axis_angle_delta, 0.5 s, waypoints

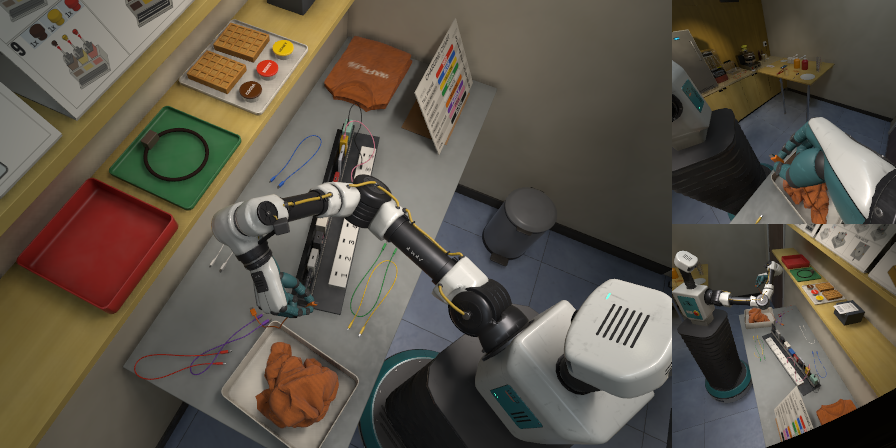R 289 -391 493, -53 40 -75, 62 78 -2, 0, tips 15 39 124, 16 57 125, 7 45 66, -10 42 59, -21 41 53. Base. Camera 399 -161 1352, -27 -36 -89, -82 57 2

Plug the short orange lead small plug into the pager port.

position: -0.7 2.9 5.8; rotation: 0.63 0.49 -0.61 8.2; thumb: 0.0 0.4 -0.2; index: 0.0 -0.4 -0.1; middle: 0.0 0.0 0.0; ring: 0.0 0.0 0.0; little: 0.0 0.0 0.0
base: 0.0 0.0 0.0
